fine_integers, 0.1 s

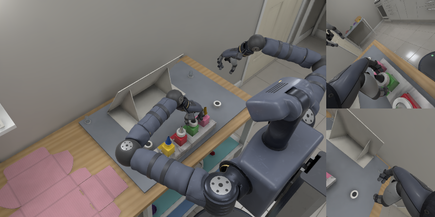R 490 -350 1112, 0 0 -100, 100 10 0, 40, tips 14 19 124, 24 74 125, 6 74 125, -10 40 66, -21 39 59. L 428 -64 988, 0 0 -100, 21 98 0, 45, tips 15 -16 124, 24 -77 125, 6 -77 125, -10 -42 59, -22 -41 54. Base. Camera -85 600 1985, 50 -45 -74, -67 -74 1
48958,-34961,111232,21081,23286,39,3967,1446,1944,12446,2373,7400,12543,606,7423,12495,-998,4012,6633,-2108,3890,5945,42814,-6378,98839,-3360,-31222,-60,4529,1462,-1645,12384,2356,-7696,12527,602,-7652,12527,-1033,-4156,5935,-2196,-4051,5369,0,0,0

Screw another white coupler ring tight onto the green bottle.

48980,-35073,111232,21082,23282,52,3932,1456,1943,12448,2370,7405,12541,607,7428,12492,-1001,4013,6627,-2072,3893,5963,42808,-6453,98805,2228,-31335,63,4585,1427,-1662,12386,2361,-7710,12526,619,-7693,12528,-1025,-4043,6433,-2131,-3941,5687,-1,-4,1
